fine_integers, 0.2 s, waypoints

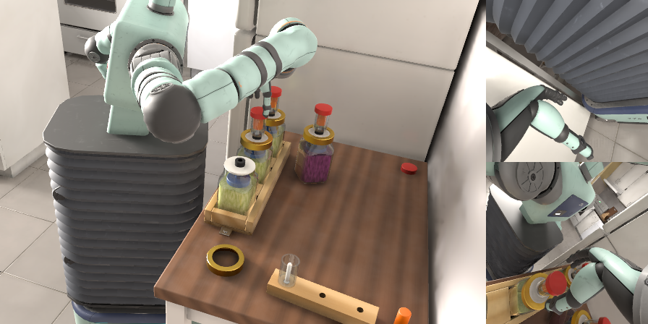R 307 -252 1044, -1 1 -100, -25 97 1, 74, tips 13 0 104, 19 87 104, 3 85 104. L 53 285 513, 0 0 -100, -65 76 0, 81, tips 13 10 103, 18 -89 104, 3 -89 105. Base. Camera 183 -1212 1521, 9 83 -55, 100 -5 8
30731,-25178,104399,3878,-31125,-96,7383,1304,-31,10423,1871,8693,10366,331,8531,10432,5297,28475,51322,10803,-29494,10,8060,1270,1029,10333,1783,-8899,10428,341,-8949,10526,0,0,0

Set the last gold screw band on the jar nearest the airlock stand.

30243,-26619,105802,3882,-31127,-78,8060,1303,-1062,10327,1767,8987,10348,337,9125,10484,5271,28513,51289,10805,-29498,17,8060,1268,1024,10334,1784,-8896,10429,341,-8945,10527,16,15,3
